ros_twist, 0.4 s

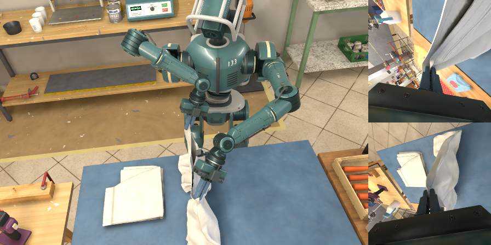R 336 -127 324, 32 -30 -90, -15 92 -36, 4. L 666 -76 320, 65 -43 -63, -12 76 -64, 3. Base. Camera 1243 -32 1289, -69 -9 -72, -6 100 -6

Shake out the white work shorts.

right_twist: {linear: {x: 0.000, y: 0.000, z: 0.000}, angular: {x: 0.00, y: 0.00, z: 0.00}}
right_gripper: {position: 0.006}
left_twist: {linear: {x: 0.000, y: 0.000, z: 0.000}, angular: {x: 0.00, y: 0.00, z: 0.00}}
left_gripper: {position: 0.004}
cmd_vel: {linear: {x: -0.003, y: 0.022}, angular: {z: 0.001}}
